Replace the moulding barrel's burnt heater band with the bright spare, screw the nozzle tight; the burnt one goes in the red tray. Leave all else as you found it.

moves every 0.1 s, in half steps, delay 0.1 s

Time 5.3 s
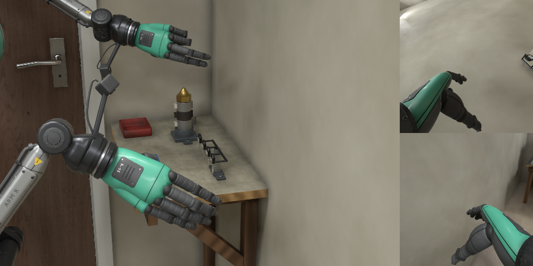C522 R493611467560557556565506424096t515488623i521606624m504606625r487607622l472604602e391641434 L493595607582537543449513585096t515512623i523394624m506394625r490460566l479461560e371544639

L492524566466458504500
L493516544479472503500
L495506521491486502500
L499502506498494500500
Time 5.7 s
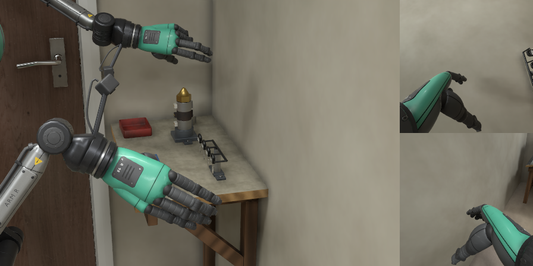C522 R493611467560557556565506424096t515488623i521606624m504606625r487607622l472604602e392642434 L491599620568550554429528564096t515512623i523394624m506394625r490460566l479461560e370546640

hold
L500500498
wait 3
L499498498
hold
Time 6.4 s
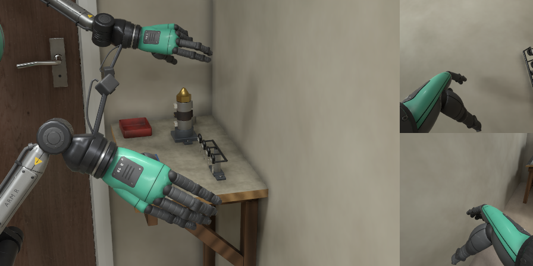C522 R493611467560557556565506424096t515488623i521606624m504606625r487607622l472604602e392641434 L491599620567550555428528563096t515512623i523394624m506394625r490460566l479461560e370546640

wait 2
L502498500
L507492504495496497500
L514480512485488492500
L519468523474478488500e503538515
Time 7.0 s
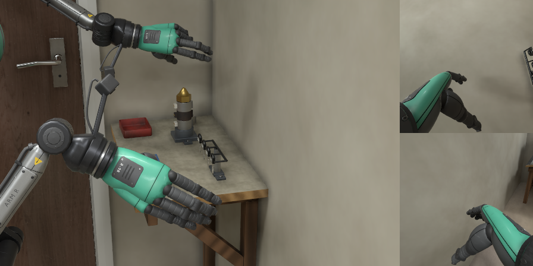C522 R493611467560557556565506424096t515488623i521606624m504606625r487607622l472604602e392641434 L491599620567550555427529562096t515512623i523394624m506394625r490460566l479461560e370546640

L524462537463470485500e501558521
L520460554450460484500e501576523
L511466573440452483500e499586520
L499476588431448487500e496598517
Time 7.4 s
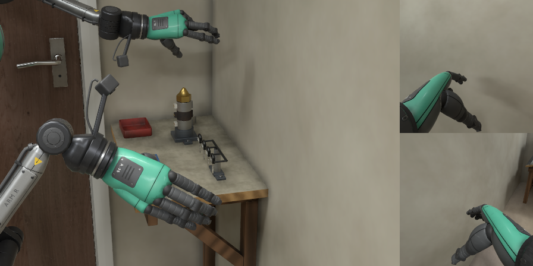C522 R493611467560557556565506424096t515488623i521606624m504606625r487607622l472604602e392641434 L495593625562556555422546542096t515512623i523394624m506394625r490460566l479461560e371556643

L483496597423446494500e491606512
L463518600418446499500e489610503
L446540594417448504500e483606496
L434556585416454508500e482598487
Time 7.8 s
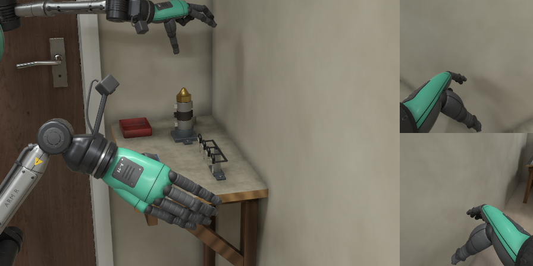C522 R493611467560558556565506424096t515488623i521606624m504606625r487607622l472604602e392642434 L492591645546580538421557477096t515512623i523394624m506394625r490460566l479461560e369577646

L431564565419462511500e480590483
L431562547425470511500e480578479
L435556531436478509500e480564479
L446546520449484508500e482548481
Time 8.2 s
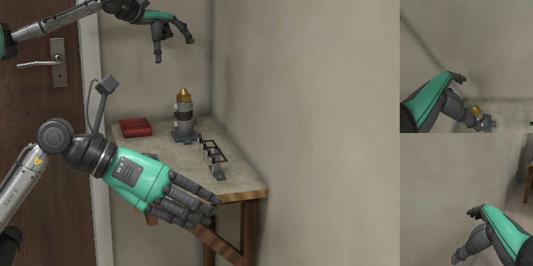C522 R493611467560557556565506424096t515488623i521606624m504606625r487607622l472604602e391641434 L478604658535594498432524431096t515512623i523394624m506394625r490460566l479461560e365597642

L460534511464490506500e489532487
L478516505479496503500
hold
L498500500
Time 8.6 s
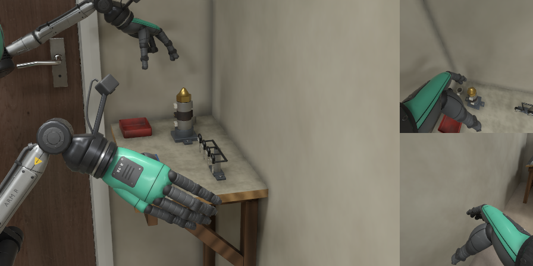C522 R493611467560558556565506424096t515488623i521606624m504606625r487607622l472604602e392641434 L469611660533591474437501422096t515512623i523394624m506394625r490460566l479461560e362605639

hold
hold
L505502503503508503500t500497501i500506501m500503500
L513506507506520508500t500492501i500512501m500509500
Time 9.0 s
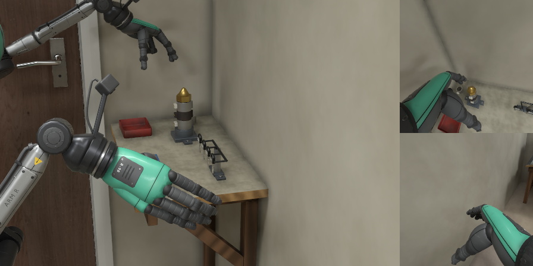C522 R493611467560557556565506424096t515488623i521606624m504606625r487607622l472604602e392641434 L469611660533591473437500423096t515512623i523395624m506394625r490460566l479461560e362605639

L520512511512536511500t500488501i500514501m500512500
L528516513517550514500t500489500i501512500m500512500
L532520514521558513500t500489500i501510500m500512500
L532520514522558512500t500494500i500504500m500506500
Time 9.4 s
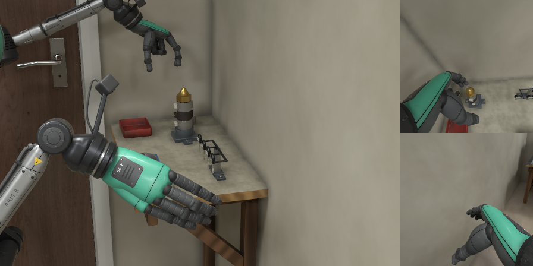C522 R493611467560557556565506424096t515488623i521606624m504606625r487607622l472604602e392641434 L473614662517595475418499443074t515499624i524412626m506408625r490460566l479461560e365597642

L525518514521550507500t500493500i500503500m500505500
L519514515519542505500m500501500e530470505
L518514513517540504500t500499500i500501500m500501500e541524493
L522516510518544502500t500495500i500503500m500503500e557554485
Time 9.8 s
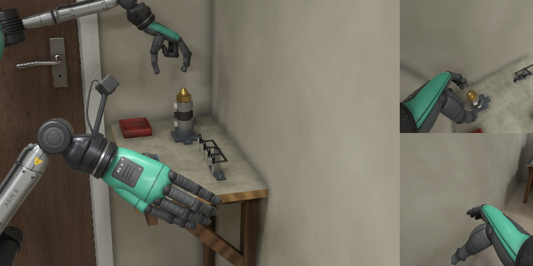C522 R493611467560557556565506424096t515488623i521606624m504606625r487607622l472604602e392641434 L477618665504599485403500474062t515491624i524416626m506414625r490460566l479461560e371585645

L526520511522550501500t501485499i499508500m500508499r500500497l500500498
L523518508520544501500t500499500i500499500m500502500r499500500l500499500
L515512506515532499500i500497500r500500501
L507504504509518498500l500500501
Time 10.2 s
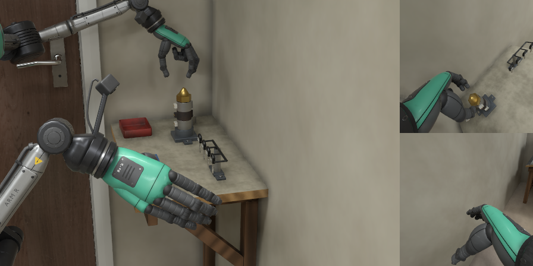C522 R494611467560558556565506424096t515488623i521606624m504606625r487607622l472604602e391641434 L482622668500600498400500506052t516485624i524419626m506418625r490460565l479461559e382593642

hold
hold
Lt500501500
L500502500t500499500i500502500m500502500
L505518503500506500500t500495500r500500499l500500499
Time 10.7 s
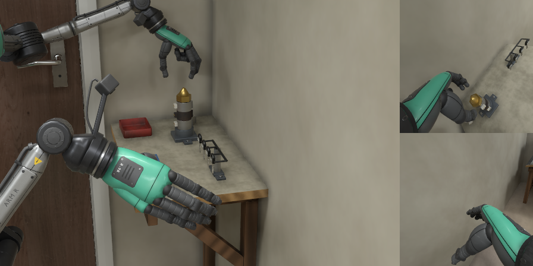C522 R493611467560557556565506424096t515488623i521606624m504606625r487607622l472604602e391641434 L482622668501600500401501511059t515490624i524417626m506417625r490460566l479461560e384594641

L510536509500514500500t500498500i500501500r499500500
L512552509500518500500
L512562509500520502500
L509560506500518500500t500501500
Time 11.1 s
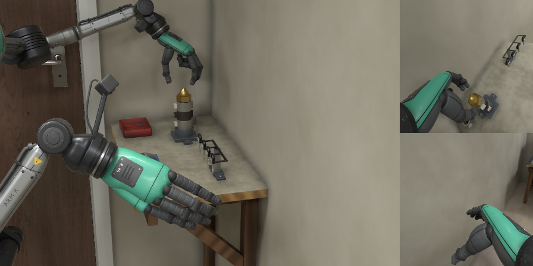C522 R493611467560557556565506424096t515488623i521606624m504606625r487607622l472604602e391641434 L484629669501600500402501519054t515487624i524418626m506418625r490460566l478461559e388596640

L503548503500514500500r501500500
L500528500
hold
L500500500
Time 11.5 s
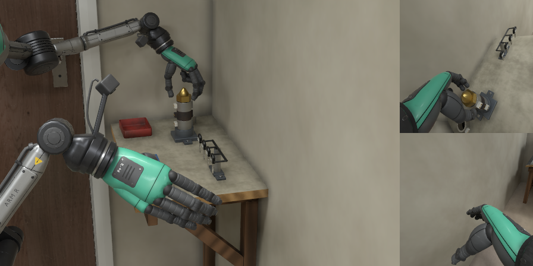C522 R494611467560558556565506424096t515488623i521606624m504606625r487607622l472604602e391641434 L485638670500600499404500528055t515488624i524418626m506418625r490460566l478461559e392599637

hold
Ll500500501
hold
Lt500495500i500505500m500505500
Lt500489500i500511500m500511500
Lt500488500i500512500m500512500
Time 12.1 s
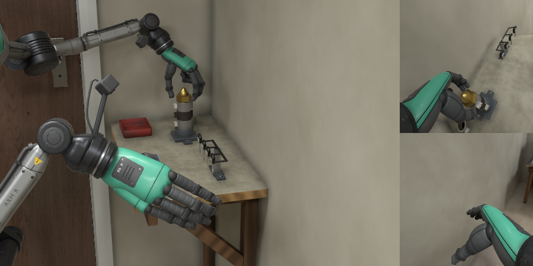C522 R493611467560558556565506424096t515488623i521606624m504606625r487607622l472604602e391641434 L485639670500600500404500528050t515486624i524421626m506421625r490460566l478461560e392599637

Lt500497500i500501500m500501500
Lt500494499i499503499m500503499r500500499l501500499
Lt502481494i499510497m500509496r500500497l501500497
Lt503467488i498518495m500517493
Lt503467487i498518495m500518493r500500497l501500497
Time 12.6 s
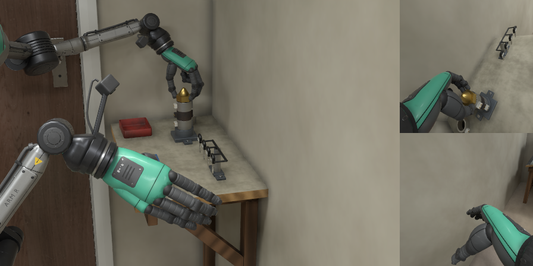C522 R494611467560558556565506424096t515488623i521606624m504606625r487607622l472604602e391641434 L485639670500600500404500528035t515477624i523427625m506427625r490460565l479461559e392599637

L498498501500482500500t503466487i498521495m499520493r500500497l501500497
L500498502502444500500
L499498504502412500500r499500497l500500498
L499498506500398498500t508468488i498517495m499520493r499500497l500500498e452504511
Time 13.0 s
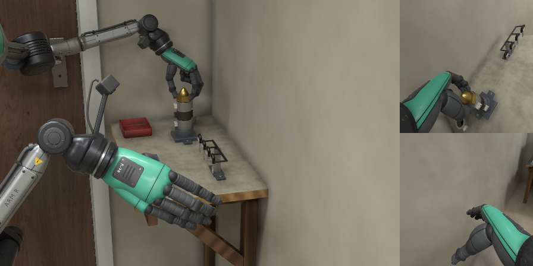C522 R494611467560557556565506424096t515488623i521606624m504606625r487607622l472604602e391641434 L485639670499600500401499513032t512475624i524430625m507427625r491460561l480461555e388600638

L498498508500396498500t511473491i498513496m499517495l500500498
L498498508500392500500t511476493i498511497m499515496r500499498l500499498
L497498505500390500500t506479494
L498500501500390500500t501479494m499512496r500499499l500499499
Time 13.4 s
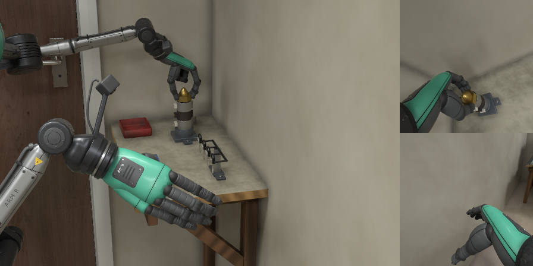C522 R494611467560558556565506424096t515488623i521606624m504606625r487607622l472604602e391641434 L485639670500600500412500453033t516475624i525429625m507428625r490460558l479461553e382601639

L496500501502392500500t499479494r500499499l500499499
L496500501500392502500t498478493l500499499
L496498501500406502500t498475492i498515496m499512495r500499499l500499499e584504461
L496498499501444502500t498472491i498516496m499513495r500499499
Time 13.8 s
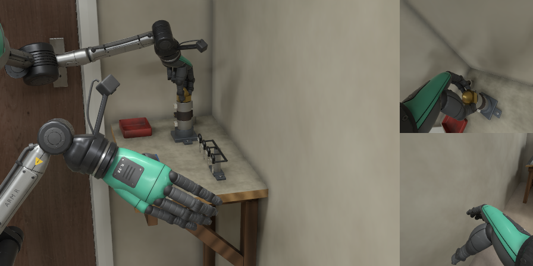C522 R494611467560558556565506424096t515488623i521606624m504606625r487607622l472604602e391641434 L485639671501600500478500402033t519476624i524428625m507429625r490459557l478459551e396606633

L494498501501478502500t499471490m499514495r499498499
L494498501
Lt499471490
L496498501500502500500t499481495i498511498m499509497
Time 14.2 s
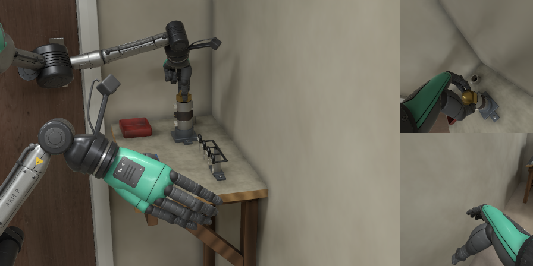C522 R494611467560558556565506424096t515488623i521606624m504606625r487607622l472604602e392641434 L486639671500600500504500400032t518476624i524429625m506429625r490457556l478459551e403606629

L499498504t500495499i500503499m500502499
L502498507t500501500i500499500m500499500r500501500
L505500512t500501500i500498500m500498500
L509500514500504500500t500500499i500497500m500497500
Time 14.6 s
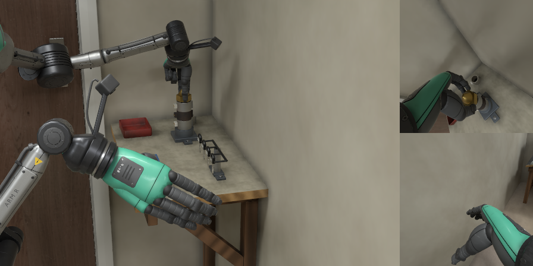C522 R493611467560557556565506424096t515488623i521606624m504606625r487607622l472604602e392641434 L486639671500600500504500400037t518480624i524428625m506429625r490457556l478459551e404605629

L512500517500514500500t501499499i500497500m500497500
L520500521500522500500t501502499i500494500m500494500r500500502l500501501
L524500528500526500500t499502500i500494500m500493500r500501506l501502505
L524500535500528500500t498499500r500501505l501502505
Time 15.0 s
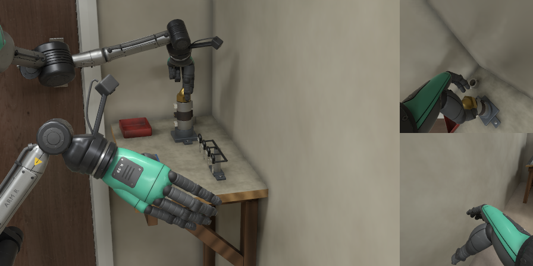C522 R493611467560557556565506424096t515488623i521606624m504606625r487607622l472604602e392641434 L489639675499600500495500400052t518489624i524423625m506423625r490458557l478459551e405604629

L517500539500528498500t497496500l501502504
L505500540500528498500t496492500r500500502l500500504
L489500536500528498500t494490500r500500502
L477500527500528500500t491490500r500500502
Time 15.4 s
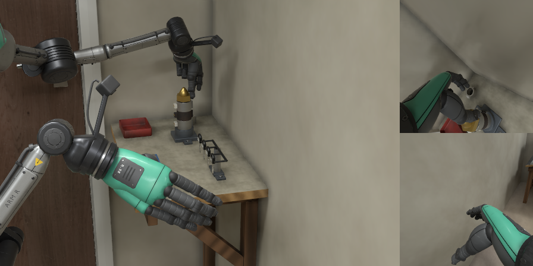C522 R494611467560558556565506424096t515488623i521606624m504606625r487607622l472604602e392641434 L493638681500600500476500403057t523491624i524420625m506419625r490459562l478461558e406602629

L468502513500528500500t488493500r500500502l501500501
L467502498500528500500t486500499r500500502l501500501
L474502481500530500500t490505500
L487500470500530500500t494508500r500501501
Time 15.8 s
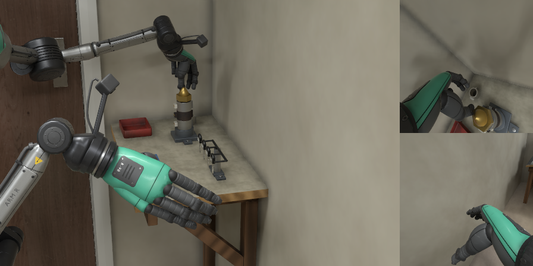C522 R493611467560557556565506424096t515488623i521606624m504606625r487607622l472604602e392641434 L486638683500600500460500408043t512477623i524420625m506419625r490459565l479461559e397603634

L499500463500528500500t498509500r500501501
L511498464500526500500t503506500e482496508
L523498466498526500500t507505501
L534498471498526500500t510504501
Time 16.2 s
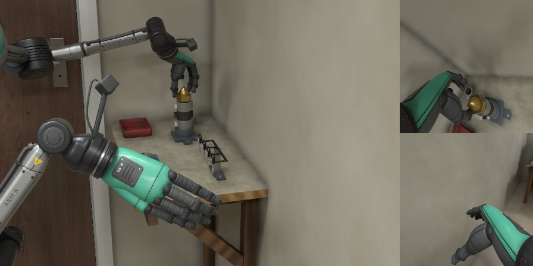C522 R493611467560557556565506424096t515488623i521606624m504606625r487607622l472604602e392641434 L486639676499600501443500418053t505487623i524420625m506419625r490460566l479461560e390603637

L542498479499526498500t512500501
L545498492500526498500t513494501
L541500510500524498500t511489501
L532500522500524500500t506487501
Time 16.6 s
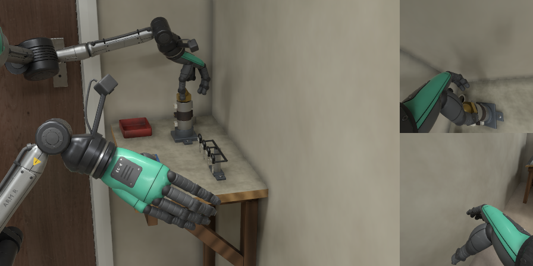C522 R493611466560557556565506424096t515488623i521606624m504606625r487607622l472604602e392641434 L494638672500600500429500430062t518496624i524420625m506419625r490460566l479461560e394603635

L516500529500526500500t501487500
L501498529500526498500t497489500
L487498528500526498500
L478498521500526498500t493498500
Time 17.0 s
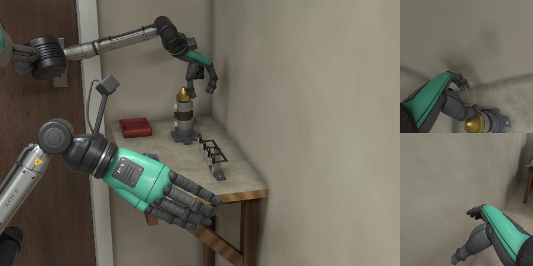C522 R494611467560558556565506424096t515488623i521606624m504606625r487607622l472604602e392641434 L497638677500600500418500443047t525481624i524420625m506419625r490460566l479461560e398601634

L471500509500526500500t491503500
L466502496502526500500t489509500
L467502482502526500500t491514501
L475502469500526502500t495519502
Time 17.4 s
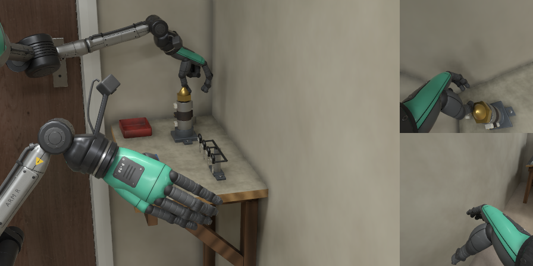C522 R494611467560558556565506424096t515488623i521606624m504606625r487607622l472604602e392641434 L492638678500600501409501459037t513471622i524420625m506419625r490460566l479461560e393601637

L488502458498526501500t500520502
L503502453498526500500t505516501
L516500459498526500500t509509500
L526498467500526500500t510502500
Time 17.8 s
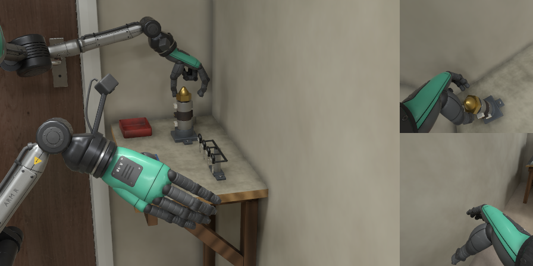C522 R493611467560557556565506424096t515488623i521606624m504606625r487607622l472604602e392642434 L490638671500600501403500476061t507495624i524420625m506419625r490460566l479461560e388601638

L532498479500524500500t509496501
L535498490500524500500t506493501
L534500504498526500500t502490500
L527500515500526500500t498487500
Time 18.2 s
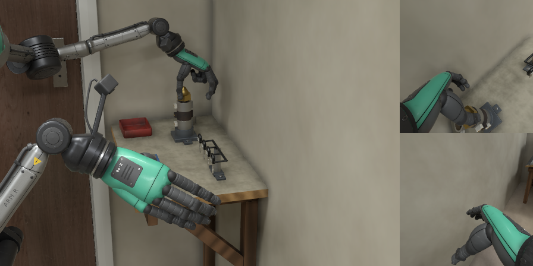C522 R493611467560557556565506424096t515488623i521606624m504606625r487607622l472604602e392641434 L496638667500600500400500494065t521499624i524420625m506419625r490460566l479461560e395602635

L515500524500526498500t495486500
L501500531502526499500t493489500
L484502531500526498500t491495500
L472504522500528500500t488502501
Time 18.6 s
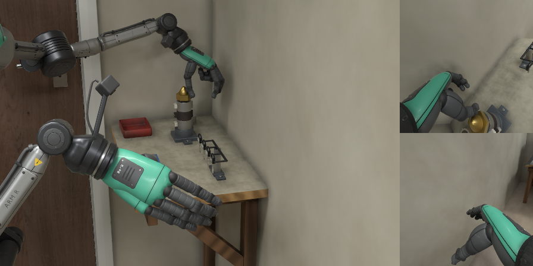C522 R494611466560557556565506424096t515488623i521606624m504606625r487607622l472604602e392641434 L499637670500600500400500509046t526481623i524420625m506419625r490460566l479461560e404598632

L462504511500528500500t486508501
L454504503502526500500t487515502
L438504493501526502500t493521502
L435504488500524502500t500525502
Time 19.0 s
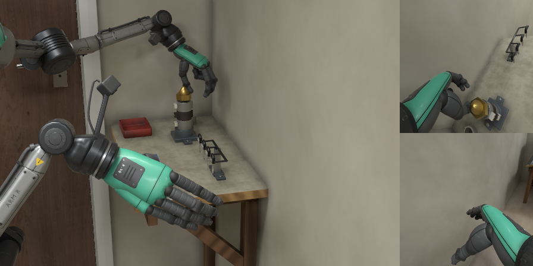C522 R494611467560558556565506424096t515488623i521606624m504606625r487607622l472604602e392641434 L493637672501600501404501529037t505471622i524420625m506419625r490460566l479461560e404597633

L458504488t505520501
L485498494t508506501
Lt507497501
Lt506493500
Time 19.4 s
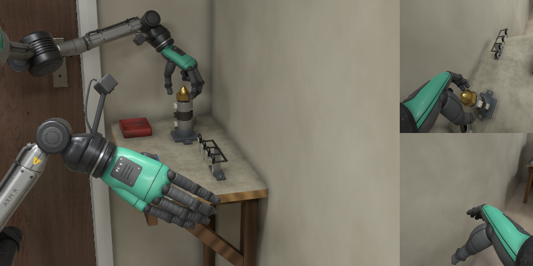C522 R493611467560557556565506424096t515488623i521606624m504606625r487607622l472604602e392641434 L485638670500600500407500537059t511494624i524420625m506419625r490460566l479461560e395600636

Lt503494500
hold
L500500502
hold
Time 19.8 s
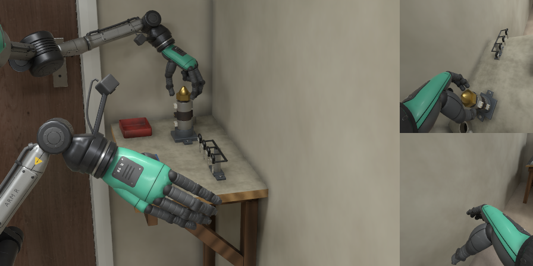C522 R493611467560557556565506424096t515488623i521606624m504606625r487607622l472604602e392641434 L485638670500600500407500537053t515487624i524420625m506419625r490460566l479461560e396599636

hold
hold
hold
Lt500497500i500504500m500504500
Lt500491500i500510500m500509500
